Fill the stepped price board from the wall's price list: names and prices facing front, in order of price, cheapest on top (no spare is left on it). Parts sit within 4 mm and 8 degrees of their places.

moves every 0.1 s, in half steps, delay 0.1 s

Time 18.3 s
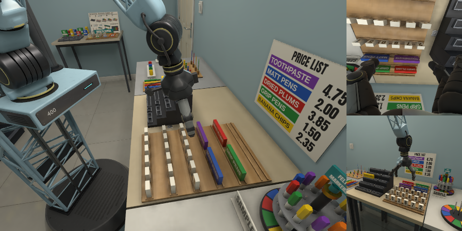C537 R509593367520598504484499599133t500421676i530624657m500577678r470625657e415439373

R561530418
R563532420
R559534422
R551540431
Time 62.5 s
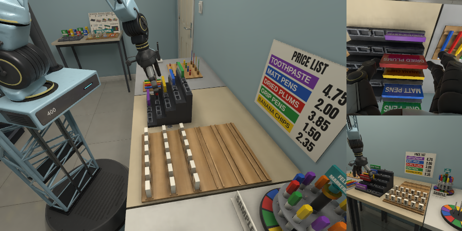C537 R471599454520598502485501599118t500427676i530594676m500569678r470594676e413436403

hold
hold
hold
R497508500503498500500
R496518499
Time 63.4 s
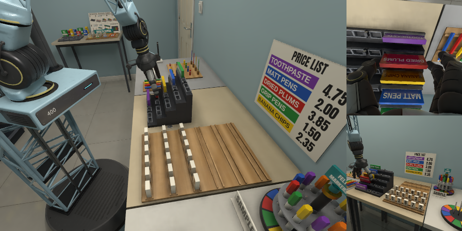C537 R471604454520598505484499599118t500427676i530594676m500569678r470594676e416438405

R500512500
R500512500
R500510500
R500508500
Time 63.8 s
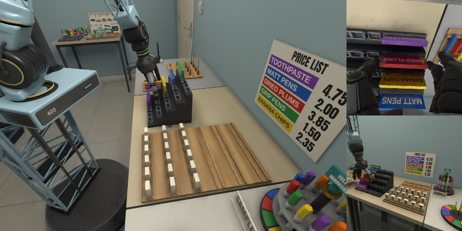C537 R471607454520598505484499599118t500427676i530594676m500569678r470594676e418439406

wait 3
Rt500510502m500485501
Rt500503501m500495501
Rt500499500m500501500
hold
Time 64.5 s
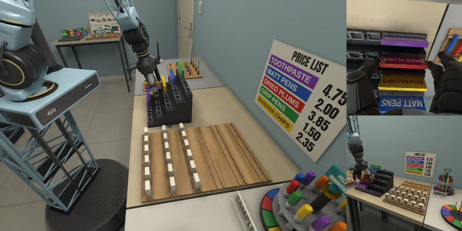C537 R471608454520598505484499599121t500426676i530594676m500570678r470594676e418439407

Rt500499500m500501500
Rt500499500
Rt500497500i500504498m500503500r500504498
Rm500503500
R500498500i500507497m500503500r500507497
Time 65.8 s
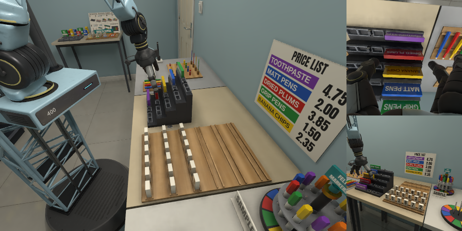C537 R471598454521598505484499599132t500421676i530624658m500576678r470621660e412436401

hold
Rr500505496
R500498500t500502500m500499500r500503497
R501488498t500505500m500496500
R500472497502504501500t500508500m500492500r500501499
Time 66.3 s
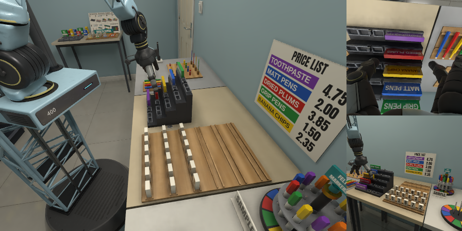C537 R471598454520598505484499599132t500421676i530625657m500577678r470624658e411435401

R500454490506522502500t500511500m500490500
R503444477509544505500m500489500
R507450462511562506500t500507500m500489500
R509462449513572505500t500505500m500489500
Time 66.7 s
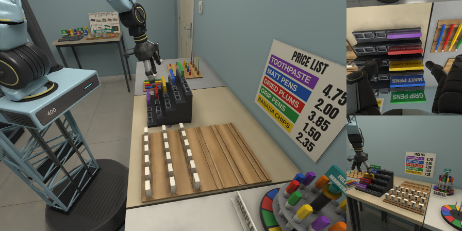C537 R471589451520598505501495600113t500431676i530625657m500567678r470625657e403432398

R510478442515578507500t500506500m500489500
R509488436514578508500t500507500m500489500
R512498433512578507500t500508500m500489500
R510502435512578504500t500509500m500488500
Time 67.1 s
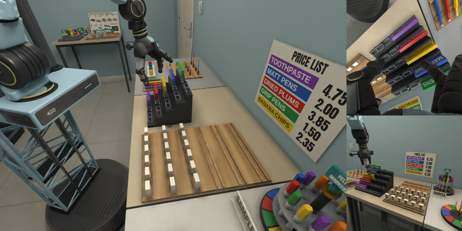C537 R473583439518598505555486582094t500437676i530625657m500554678r470625657e394429395

R510506435512578504500t500509500m500488500
R510508435511578506500t500509500m500488500
R513512434511578506500t500508500m500488500
R512512436511578506500t500509500m500488500
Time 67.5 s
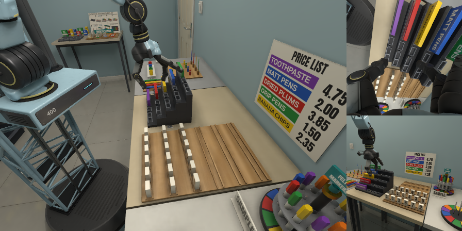C537 R476584425516599504592483535071t500446676i530625657m500540678r470625657e393429394

R512514436511576506500t500511500m500488500
R512516436509576505500t500512500m500488500
R512518439509578505500t500512500m500494500
R512518439509578505500t500512500m500495500
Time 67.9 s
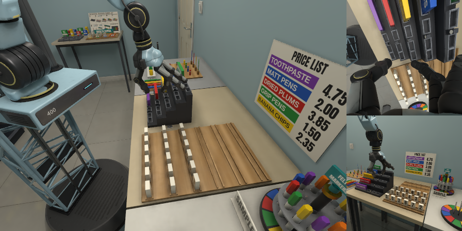C537 R478587410514599504596487476046t500457676i530625657m500526679r470625657e396430392

R514520437509578505500t500512500
R514520437509578505500t500512500
R512520439506578505500t500502499m500496498r500499501
R512522439506578505500t500504498i500497502m500491496r500496504
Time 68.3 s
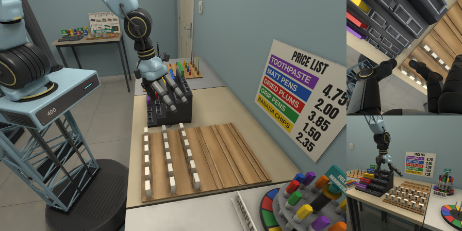C537 R481592397512599504566495425028t500470676i530625657m500522678r470625657e402432390

R513522441506578505500t500502500i500500499m500501500r500500499
R512522439506580505500t500501500i500501499m500501500r500501499
R514520440506580502500t500504499i500499501m500496499r500499500
R514522440505578504500t500509497i500494505m500487495r500497502
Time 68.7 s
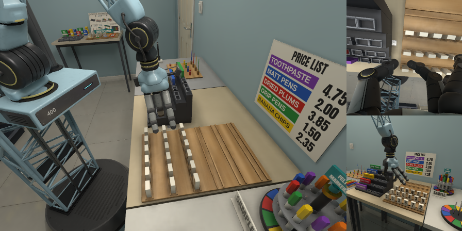C537 R484597383510600503512502401023t500473675i530623658m500519677r470621660e409434389

R512522439505578504500t500510497i500493506m500485495r500493505e535516491
R514522437505578504500t500509498i500492506r500494505
R514522437505578504500t500497503i500506495m500513505r500512490
R514522440505578504500r500515488
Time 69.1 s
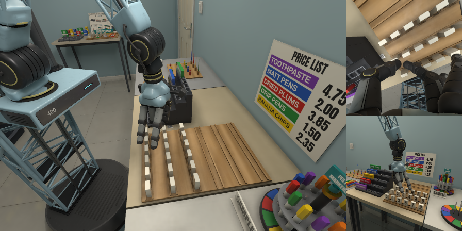C537 R486601370508600502453506412001t500481673i530617663m500506672r470611668e416438387

R511522440505580504500t500494503r500512490
R512520439503578502500
R512522439502574504500r500501499
R514522443502568504500
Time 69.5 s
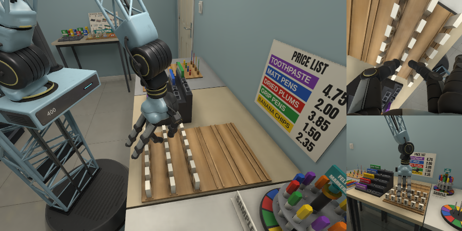C537 R489606357506600502411507454021t500477676i530625657m500521678r470624657e425443387

R510516455502542501500
R506510469
R501504483
R501502496
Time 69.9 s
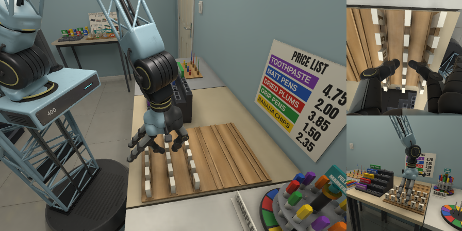C537 R491610347505600502401505485022t500476676i530625657m500521678r470625657e432447385

hold
hold
hold
hold
hold
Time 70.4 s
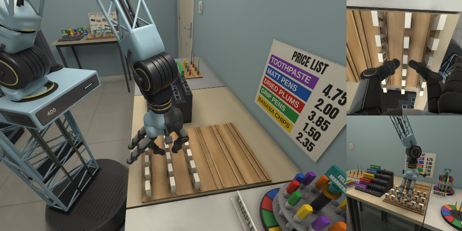C537 R491610346505600501401506485022t500476676i530625657m500521678r470625657e432447385

R500510500
R501522498499500502500
R501528498
R500526500
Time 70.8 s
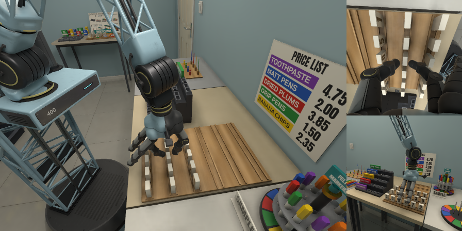C537 R492613346505600501401505485022t500476676i530625657m500521678r470625657e434449385

R498520499
R500512500
R502506501
hold
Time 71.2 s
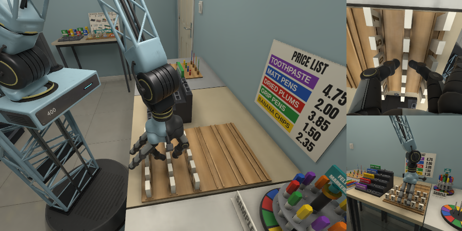C537 R492617346505600501401505485022t500476676i530625657m500521678r470625657e437451384

hold
Rt500502500m500498500
Rt500505500m500495500
hold
Rt500505500m500495500
Rt500505500m500495500
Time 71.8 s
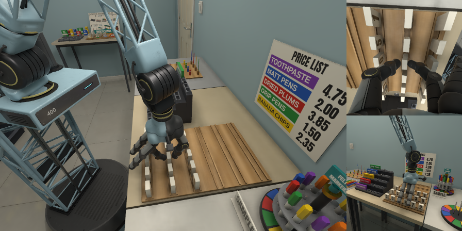C537 R492617346505600501401505485015t500480676i530625657m500518678r470625657e437451384

Rt500505500m500499500
Rt500503499i500499501m500494498r500499501
Rt500506497i500493505m500488495r500495504
R500498500t500508496i500493506m500483493r500493506
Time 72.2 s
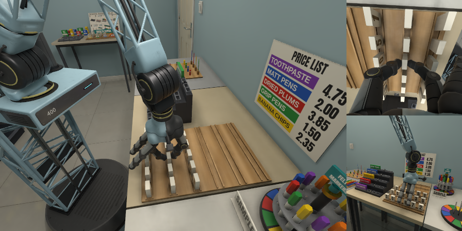C537 R492617346505600501401505485011t500483676i530625657m500517679r470625657e437451384

R498488499i500492506r500493506
R497472500t500509496i500492506m500484493r500492506
R492448507i500492506r500492506
R485430516i500492505r500492506
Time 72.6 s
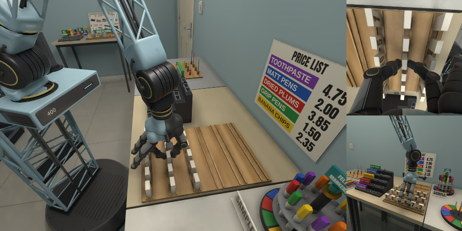C537 R491614346505600501401505485009t500483676i530616664m500516678r470617664e435450384

R463430532i500492505r500492505
R445444548499500502500i500492505r500492505
R440464567i500492505r500495503
R444482581500500503500i500492505r500494503
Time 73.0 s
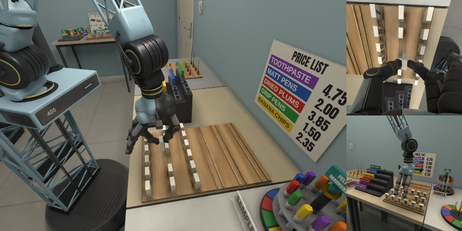C537 R484600352505600500401505485009t500483675i530606670m500515678r470606671e421440391

R453498590i500492504e454480530
R462506594499500504500e465486531
R471510599r500495502e477492536
R477512604i500497501r500495502
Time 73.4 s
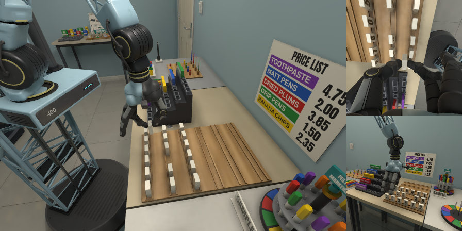C537 R474599371504600500401504485009t500483675i530597675m500515678r470601674e410435399

R483516603
R484516602502500504500
R484516602
R484516602
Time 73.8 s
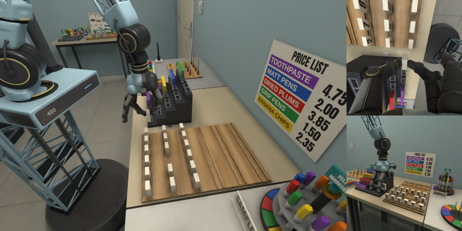C537 R469602394502600499401502485009t500483675i530594676m500515678r470596676e408435408

R482516600
R484516599502500501500
R487516589
R489512575
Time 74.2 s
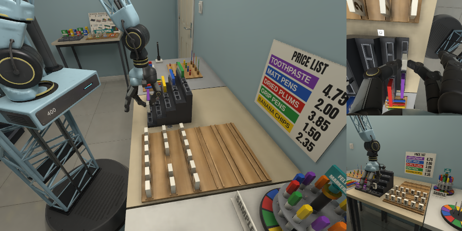C537 R466606416501600500401501485009t500483675i530594676m500515678r470596676e407436418

R491508554
R494504531
R497502513
hold
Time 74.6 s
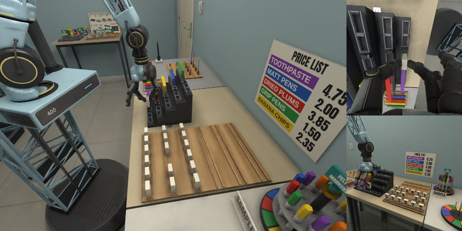C537 R464608428501600500401501485009t500483675i530594676m500515678r470596676e407437424

hold
hold
hold
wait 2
R500510500501500498500e505504509
